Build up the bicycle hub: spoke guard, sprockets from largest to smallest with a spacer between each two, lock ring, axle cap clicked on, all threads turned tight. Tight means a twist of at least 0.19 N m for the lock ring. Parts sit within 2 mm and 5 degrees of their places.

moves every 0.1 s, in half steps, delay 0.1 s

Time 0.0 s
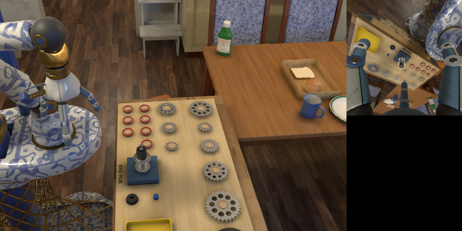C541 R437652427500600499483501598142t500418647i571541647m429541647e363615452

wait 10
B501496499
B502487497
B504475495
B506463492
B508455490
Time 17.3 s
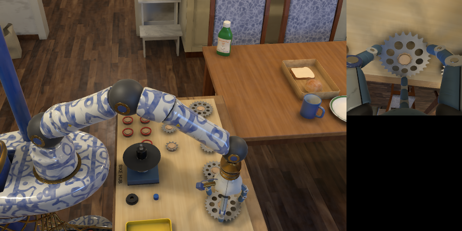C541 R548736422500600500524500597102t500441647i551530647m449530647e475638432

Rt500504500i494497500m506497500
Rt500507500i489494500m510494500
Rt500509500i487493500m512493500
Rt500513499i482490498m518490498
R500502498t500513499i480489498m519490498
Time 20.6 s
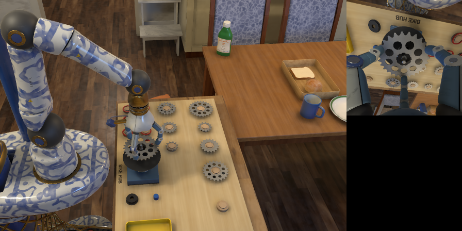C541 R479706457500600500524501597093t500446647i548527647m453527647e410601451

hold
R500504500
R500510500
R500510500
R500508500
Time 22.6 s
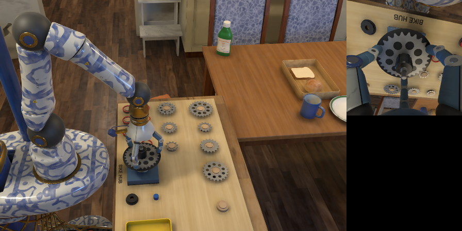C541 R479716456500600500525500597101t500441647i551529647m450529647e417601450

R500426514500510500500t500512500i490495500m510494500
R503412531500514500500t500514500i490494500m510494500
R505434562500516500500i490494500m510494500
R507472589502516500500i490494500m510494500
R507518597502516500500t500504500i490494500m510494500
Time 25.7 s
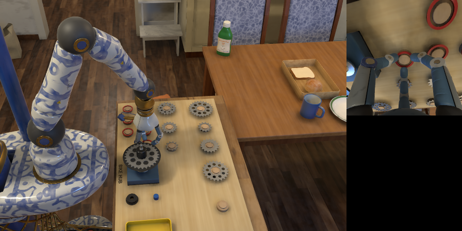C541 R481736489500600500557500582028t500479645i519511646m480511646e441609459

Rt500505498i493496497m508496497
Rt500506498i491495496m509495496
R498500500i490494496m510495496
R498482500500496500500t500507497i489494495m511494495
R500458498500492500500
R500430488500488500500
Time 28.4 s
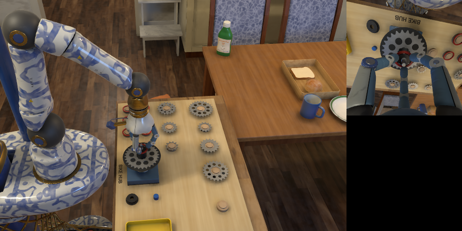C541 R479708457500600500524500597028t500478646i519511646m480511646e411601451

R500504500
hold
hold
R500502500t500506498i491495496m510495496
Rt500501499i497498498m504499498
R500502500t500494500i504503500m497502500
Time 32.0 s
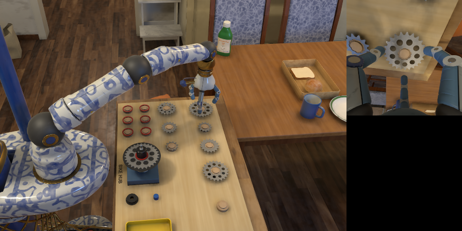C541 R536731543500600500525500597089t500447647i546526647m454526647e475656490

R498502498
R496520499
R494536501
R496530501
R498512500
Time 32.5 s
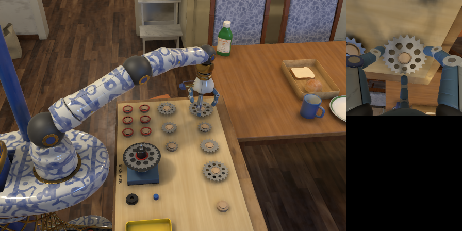C541 R535736544500600500525500597089t500447647i546526647m454526647e475656490

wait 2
Ri501500500
Rt500503500i498498500m502499500
Rt500505500i496497500m504497500
hold
Rt500505500i495497500m504497500
Rt500505500m505498500
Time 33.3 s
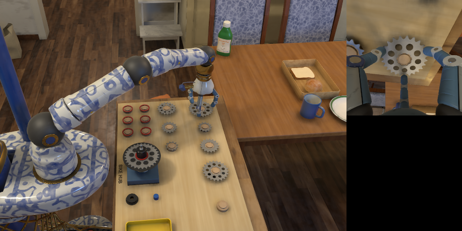C541 R535736544500600501525499597085t500450647i544525646m456525646e475656490

Rt500505500i499500500m501500500
Rt500503500i496498500m504498500
Rt500508499i489493499m511494499
Rt500514497i481489497m518489497
Rt500516497i479488496m521488496
R500502500
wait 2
R498482498
R494460491
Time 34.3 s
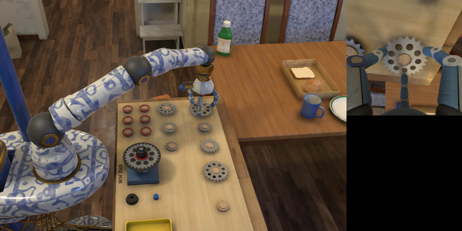C541 R535736543500600501525500597083t500453647i544525646m457525646e475656490

R479440468
R465432445
R456434429
R451440422
R445448419
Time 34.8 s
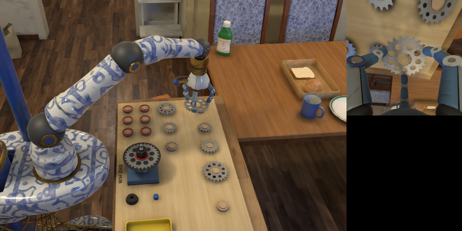C541 R528721532501600501525499597083t500453647i544526646m457525646e470638481

R444452417
R444456415
R444458413
R444462413
R442464413
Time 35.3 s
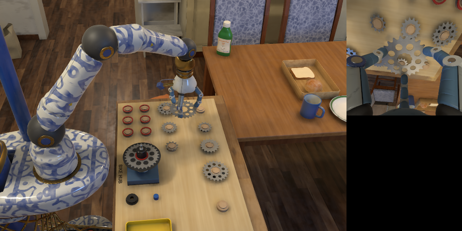C541 R513709509501600501525499597083t500453647i544525646m457525646e454617465

R442466413
R442468413
R441470410
R441474410
R441478410500502502500
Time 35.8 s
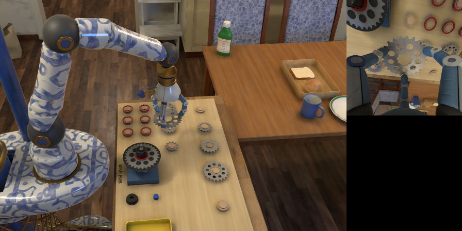C541 R498701486501600500525499597083t500453647i544525646m457525646e433605454

R441482410
R441486410
R443494411
R449512422
R459528436
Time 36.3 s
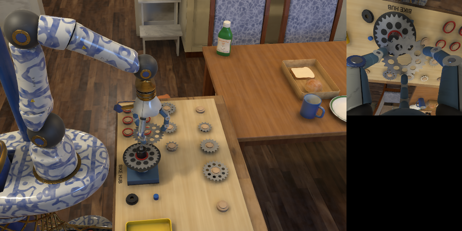C541 R483698463501600501526499597083t500453647i544525646m457525646e411601452

R476536461
R492534486
R500522498
hold
hold
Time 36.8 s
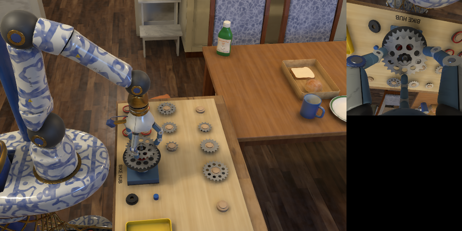C541 R479706456500600500526500597083t500453647i544525646m457525646e410601452

hold
R500504502
R500510502
R500510502
R500508500
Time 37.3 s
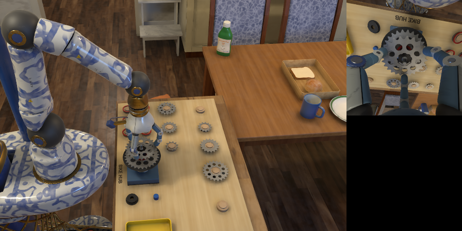C541 R479707456500600500526500597083t500453647i544525646m457525646e410601451

R500508500
R500506500
hold
hold
R500500498
hold
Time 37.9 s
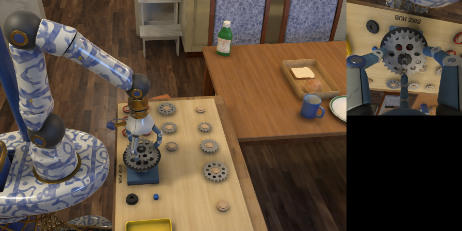C541 R479709456500600500526500597083t500453647i544525646m457525646e411601451

R500502500
R500510500
R500520500
R500526500
R498524500m520488496
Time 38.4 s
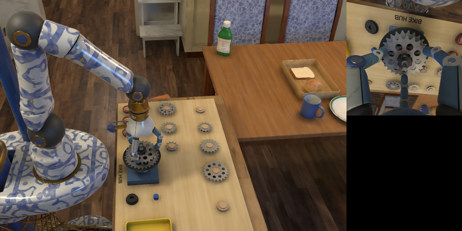C541 R479712456500600500526500597083t500453647i544525646m457525646e413601451

R500516500t500510498i484491498m515491498
R500508500t500501500i495497500m504497500
R500504500t500494500i502501500m497501500
R500498500t500493500i503502500m496502500
R500478500t500493500m495503500
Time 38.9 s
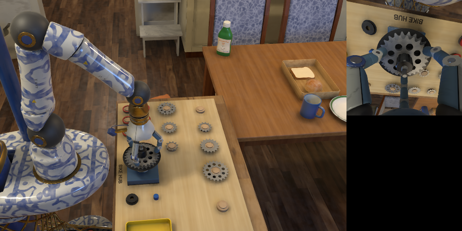C541 R479715456500600500526500597085t500450647i544525646m456525647e416601451

R499452504t500504500i497499500m503499500
R500426520t500512500i491495500m510495500
R501414543i490494500m510494500
R501432573t500512500i490494500m510494500
R501464600t500512500i490494500m510494500
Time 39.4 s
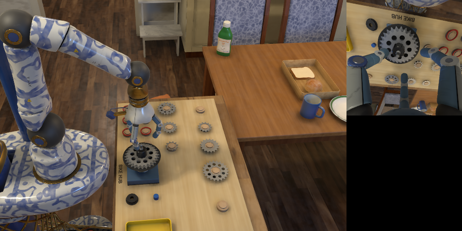C541 R479699462501600500526500597071t500457647i538522647m462522647e407601452

R501498612t500512500i490494500m511494500
R501524612t500505500i491495500m509495500
R500546606t500504500i496497500m505497500
R501562598i499499500m501499500
R500576589502500500500t500506498i495497498m505497498
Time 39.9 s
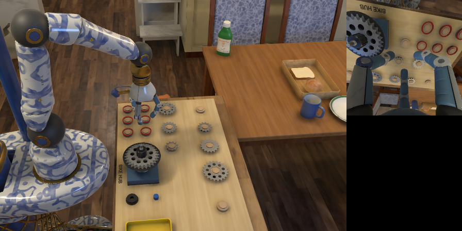C541 R479703490500600499526501597045t500469647i527515647m474515647e415601454

R501586577t500501500i498499500m501499500
R500592559
R499590540m499501501
R498572522
R500550510
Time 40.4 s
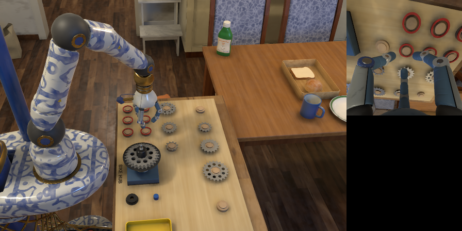C541 R478725506499600500526501597041t500471647i525514647m475514647e437607461

R500526502
R500510500
hold
hold
R498522502
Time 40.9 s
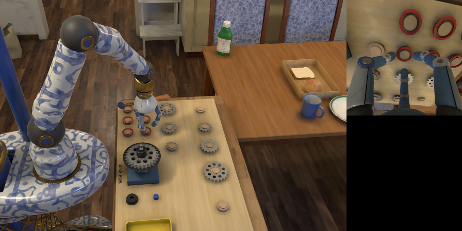C541 R479730507500600500526500597042t500471647i525514647m475515647e442610463

R498542502t500503500i498499500m503498500
R500534500t500505500i496498500m505497500
Rt500505500i496498500
Rt500501500i500501500m502499500
Rt500504498i495497498m505497497
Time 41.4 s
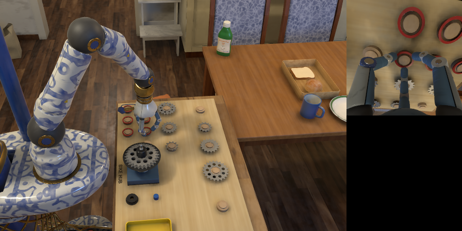C541 R478736507500600500526500597036t500474647i523514647m478513647e446612465

Rt500506498i493495497m508495497
Rm507496497
Ri494496498m506496498
Rt500503499i494497498m506497498
Rt500505498i493496497m506496497
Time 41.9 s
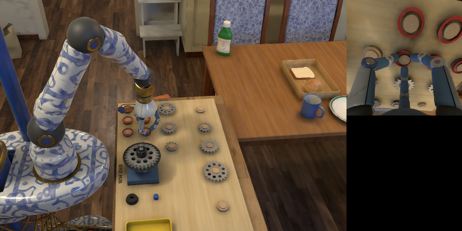C541 R478736507500600500526500597028t500478646i519512645m482511645e445612465

Rt500506498i493495497m507495497
R500500500t500507497i492494496m507494496
R500482498t500508497i492494496m508494496
R499460494
R500434478
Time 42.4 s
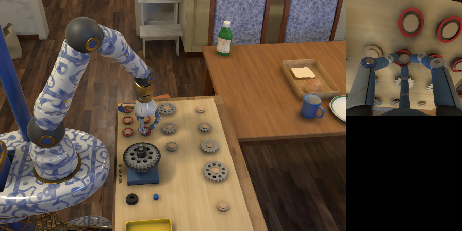C541 R478733507500600500526500597027t500477646i518512645m484511645e444611464

R501420458
R501416439500498500500
R499422427
R500428421
R501434415
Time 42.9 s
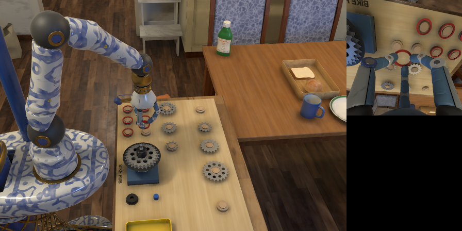C541 R479713493501600501525499597027t500477646i518512645m484511645e426603456

R502440411
R500446407
R501456401
R501470401500498502500
R501498413
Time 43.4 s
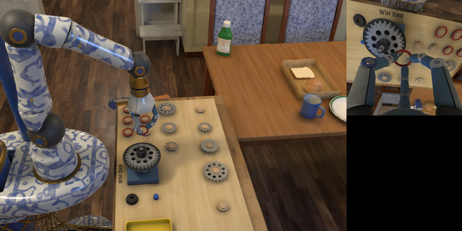C541 R479699469501600501525499597027t500477646i518512645m484511645e408601453

R502526433
R501538462
R500536486
R498522498
hold
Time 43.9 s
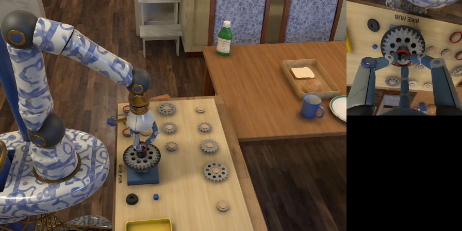C541 R480706457499600501524499597027t500477646i518512645m484511645e410601452

R500500500
hold
R500500500498500500500
R502506502496500501500
R501510504494500501500
R502510502494500501500
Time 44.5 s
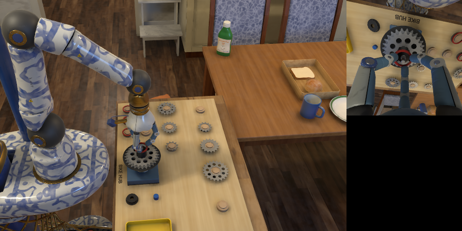C541 R480707457499600499524501597027t500477646i518512645m484511645e411601452

R500508500
R500508500
R500508500
hold
R500502500
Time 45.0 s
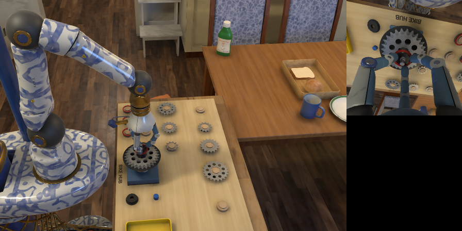C541 R480709458499600496524504597027t500476646i517512645m484511645e413601451

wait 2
R500502500t500508497i494494497m506495497
Rt500502498i500498499m500498499
R500502500t500496500i506501501m493502501
R502500500i506501502m493502502
R512488500t500490501i511505502m488506502
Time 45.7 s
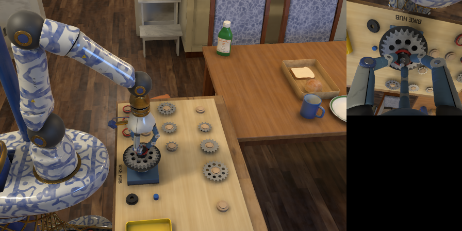C541 R480709458499600496524504597031t500475646i520512645m481511645e413601451

R529478499t500486501i512507501m487507501
R559482498502498500500t500484500i514509500m485508500
R588494497t500485500i514508500m486508500
R604508496t500491500
R606516498500500498500
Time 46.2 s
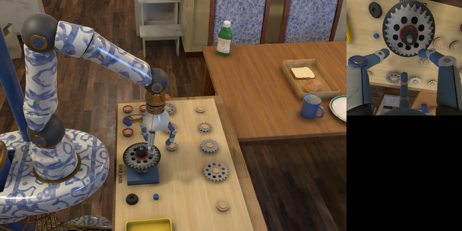C541 R494706457498600497523503597072t500455647i538522647m462522647e423602450

R606522498e597534479
R606526498
R606532498503498496500
R602536498
R598542497
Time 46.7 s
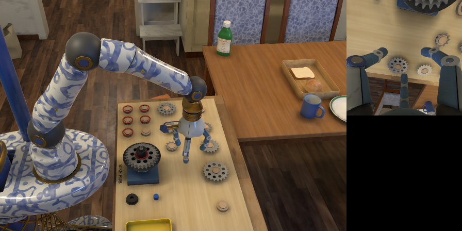C541 R522713458499600499522502597078t500453647i541524647m459524647e449612445

R594550498
R581556500
R565558499501498496500
R541550499503498496500
R520538500
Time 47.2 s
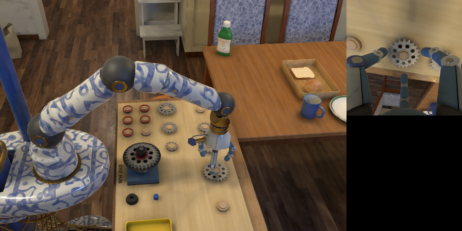C541 R543727458499600499522501598078t500453647i541524647m459524647e469629444

R506520499
hold
hold
hold
R500510500
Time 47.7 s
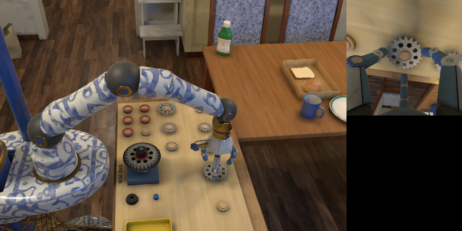C541 R544731458500600500522500598078t500453647i541524647m459524647e472632444

R500530502
R502536502
R502522502
R500506500
hold
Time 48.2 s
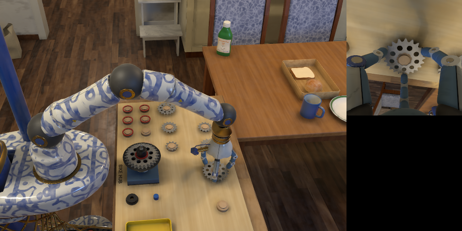C541 R544736458500600500522500598079t500453647i541523646m459524647e474634444

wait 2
Rt500505500i496498500m504498500
hold
Rt500505500
Rt500505500i496498500m504497500
Rt500505500i500500501m504497500
R500502500t500501500m504497500
Rt500505499i494496499m506496499
Rt500510497i487492497m513492497
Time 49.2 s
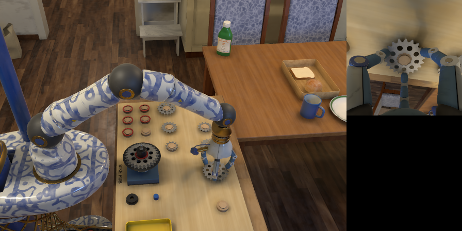C541 R544736458500600500522500598072t500458647i540523647m462522647e474634444

Rt500515496i481489495m518489495
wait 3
R498482500
R492458501
R472434499
R449422499
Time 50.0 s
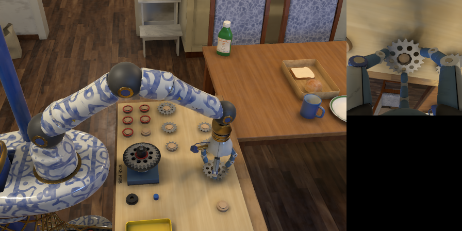C541 R544732458500600500522500598072t500457647i539523647m462522647e472632444

R429422500
R419428500
R413434499
R407440500
R405446499
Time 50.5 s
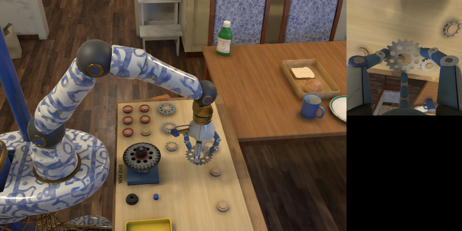C541 R526713457501600500521500598072t500457647i539523647m462522647e453615444

R402450501
R400454501
R396460500
R394468500
R396480500502500502500
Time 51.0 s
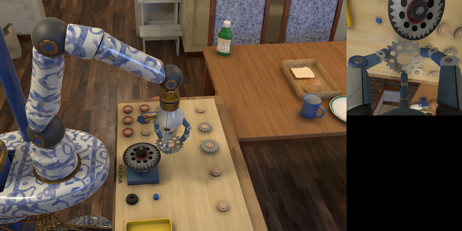C541 R503701457501600500521500598072t500458647i539523647m462522647e426603448

R409504500
R429526500
R460536499
R486534500
R498522500
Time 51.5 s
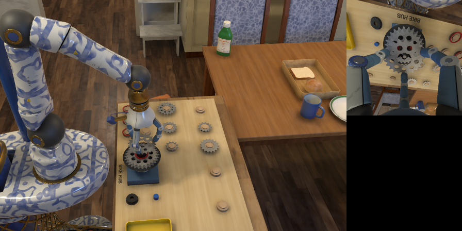C541 R480703456501600500521500598072t500458647i539523647m462522647e408601453

hold
hold
hold
R500506500
R500512500
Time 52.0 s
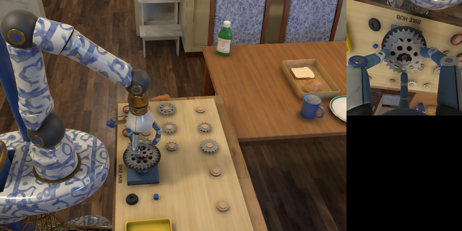C541 R479706456500600500521500598072t500458647i539523647m462522647e410601452

R500512500
R500508500500498500500
R500506500
R500506500
hold
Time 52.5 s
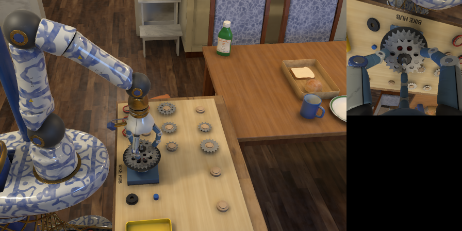C541 R479708456500600500520500598072t500458647i539523647m462522647e411601452

hold
hold
R500508500
R500518500
R500522500
R498520500
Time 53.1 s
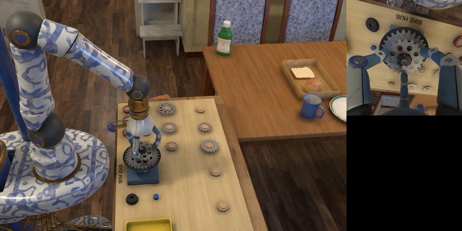C541 R479711456500600500520500598072t500458647i539523647m462522647e413601451

R500514500t500510498i486492497m513493497
Rt500501499i496498499m503498499
R500502500t500494500i502501500m497502500
R500498500t500493500i503502500m495503500
R500480500i504502500
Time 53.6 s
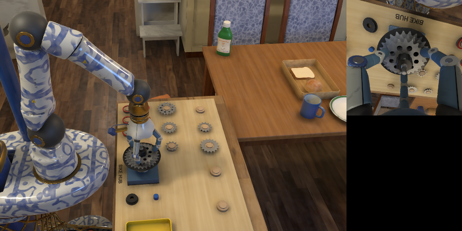C541 R479714457500600500520500598072t500456646i539523646m462522647e415601451

R500458502t500504500i497498500m503498500
R493438517500502500500t500511500i491495500m510494500
R485430538t500512500i490494500
R476454567t500512500i490494500m511494500
R469492586i493496500m507496500
